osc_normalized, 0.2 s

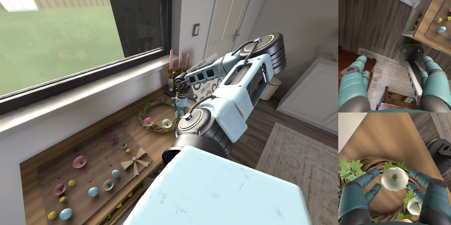R 217 -563 69, 0 0 -100, -52 85 0, 61, tips 19 -39 131, 19 38 131, -19 38 131, -19 -39 131. L 345 306 283, 0 0 -100, 0 -100 0, 112, tips 19 66 131, 19 -66 131, -19 -66 131, -19 66 131. Base. Head -67 45. Camera 83 -75 581, 27 -65 -71, -92 -39 0

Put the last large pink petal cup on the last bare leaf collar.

[-0.001, -0.001, 0.073, 0.000, 0.000, 0.000, -0.08, 0.000, 0.000, 0.000, 0.000, 0.000, 0.000, 0.000, 0.000, 0.000, 0.000, 0.000, 0.000, 0.000, 0.000, 0.000, 0.000, 0.000, 0.000, -1.00, 0.000, 0.000, 0.000, 0.000, 0.000, 0.000, 0.000, 0.000, 0.000, 0.000, 0.000, 0.000, 0.000, 0.000, 0.000, 0.000, 0.000]
